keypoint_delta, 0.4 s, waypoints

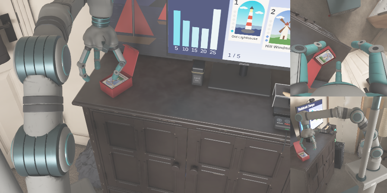R -198 705 942, -14 98 -16, -96 -9 26, 91, tips 0 -56 178, 47 28 179, -48 28 179. Camera 862, -3 66 75, 100 5 0

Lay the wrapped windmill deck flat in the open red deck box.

done
